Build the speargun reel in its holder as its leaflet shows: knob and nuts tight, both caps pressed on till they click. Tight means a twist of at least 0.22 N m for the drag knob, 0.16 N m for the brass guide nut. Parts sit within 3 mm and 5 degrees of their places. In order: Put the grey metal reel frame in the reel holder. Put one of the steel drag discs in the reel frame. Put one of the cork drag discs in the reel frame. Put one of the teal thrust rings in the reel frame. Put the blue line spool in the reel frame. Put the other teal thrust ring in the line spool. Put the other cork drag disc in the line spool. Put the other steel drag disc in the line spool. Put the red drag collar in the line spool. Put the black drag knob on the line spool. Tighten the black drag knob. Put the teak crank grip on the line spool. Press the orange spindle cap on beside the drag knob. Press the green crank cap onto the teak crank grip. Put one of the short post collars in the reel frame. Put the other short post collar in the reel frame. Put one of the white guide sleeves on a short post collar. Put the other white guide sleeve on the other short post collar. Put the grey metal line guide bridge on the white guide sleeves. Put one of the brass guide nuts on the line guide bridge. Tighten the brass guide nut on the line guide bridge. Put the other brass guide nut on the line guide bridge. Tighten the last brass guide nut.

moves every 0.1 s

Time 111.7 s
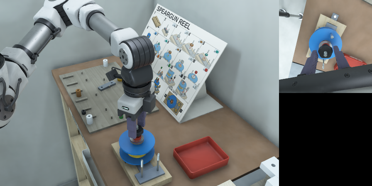C536 R498634391500600500546500589041e442576462

R500500500500439500500e500500500
R500500500500440500500e500500500
R500500500500440500500e500501500
R500500500500439500500e500501500
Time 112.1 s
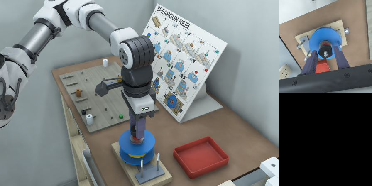C536 R498634391500600500455500589041e442576462

R500500500500439500500e500500500
R500500500500439500500e499499500
R500500500500440501500e501499499
R500500500500440501500e498491497
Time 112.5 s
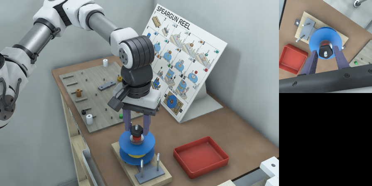C536 R498634391500600500403500526041e442576462

R500500500500443500460
R500500500501462500500
hold
hold
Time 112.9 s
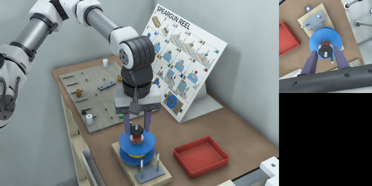C536 R498634391500600500402500482036e440570460

hold
hold
hold
hold
R500500500499523500500e503514505
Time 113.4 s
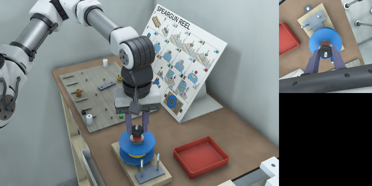C536 R498634391500600500402500482031e440570460

R500500500499547500500
R500500500499560500500
R500500500500560500500e508527506
R500500500500560500500
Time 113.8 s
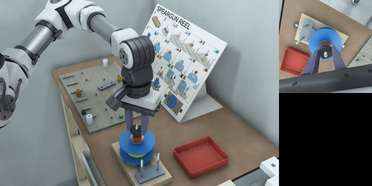C536 R498634391500600500414500552031e443579463

R500500500499561500500
R501500500499561500500
R500500499500561500500
R500500499500561500500e505515502
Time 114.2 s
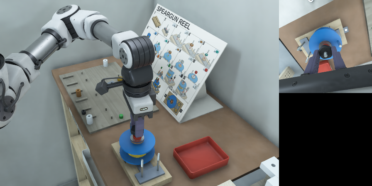C536 R498634391500600500482500598031e446588464

R500500499499561500500e501505501
R501500499499560500500
R501500499499560500500e499497500
R501500499500561500500
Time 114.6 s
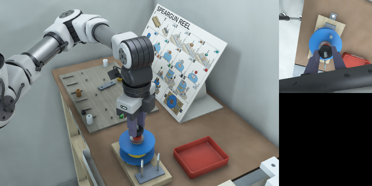C536 R498634391500600500561500579031e447590464

R501500499499561500500e499497500
R500500499499561500500e499499500
R500500499499561500500
R500500499500561500500e500499500
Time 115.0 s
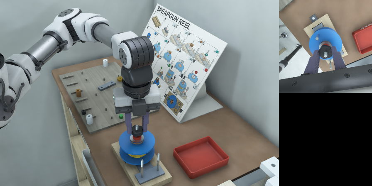C536 R498634391500600500600500506031e447591464

R501500499500561500500e501500500
R500500499499560500500e497493500
R500500499500561500500e500499500
R500500499500561500500e501502500
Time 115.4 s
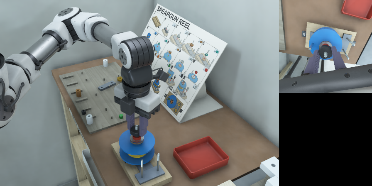C536 R498634391500600500571500429031e446590464

R500500499500561500500e501499499
R500500500500560500500
R500500500500561500500e500500500
R500500500500561500500e500500500
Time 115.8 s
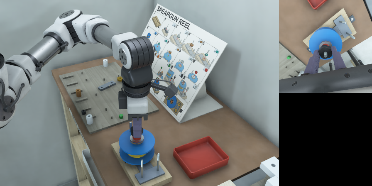C536 R498635391500600500494500400031e447591464

R500500500500557500500
R500500500500537500500
hold
R500500500500503500500
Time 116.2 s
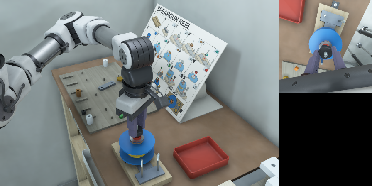C536 R498635391500600500443500418031e447593464

hold
hold
R500500500500500500514
R500500500500500500510
hold
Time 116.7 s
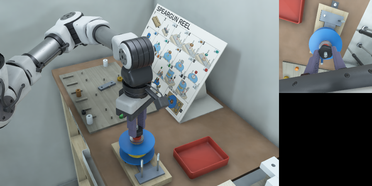C536 R498635391500600500443500418036e448593464

hold
R500500500500487500500
R500500500500465500500
R500500500500447500500e493479499
